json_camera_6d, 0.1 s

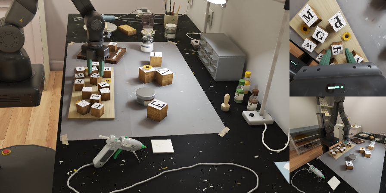R -214 -108 1579, -5 87 50, 91 25 -34, 46. Base. Camera 764, 5 -87 -49
{"arm": {"position": [-0.214, -0.108, 1.579], "rotation": [0.417, -0.434, 0.798, 0.907, 0.248, -0.339], "gripper": 0.046}, "base": [0.000, 0.000, 0.000]}

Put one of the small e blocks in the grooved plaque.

{"arm": {"position": [-0.215, -0.091, 1.588], "rotation": [0.418, -0.435, 0.798, 0.907, 0.247, -0.340], "gripper": 0.046}, "base": [0.000, 0.000, 0.000]}
